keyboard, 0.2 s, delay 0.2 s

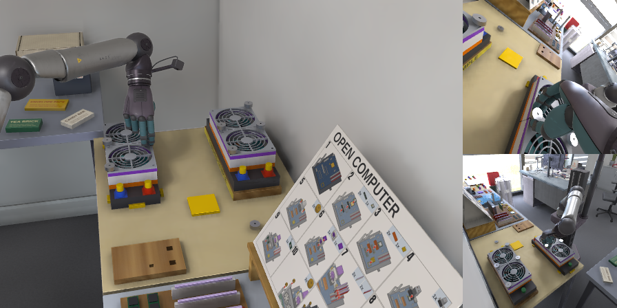R -202 749 1231, 0 100 0, 11 0 -99, 17, tips 14 30 124, 24 62 125, 6 61 126, -10 42 56, -22 42 51. Base. Camera 848, 1 54 84, 100 -2 0

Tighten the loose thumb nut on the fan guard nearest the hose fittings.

> q5 x1 thumb -2 -10 2 index 1 5 1 middle 0 5 1
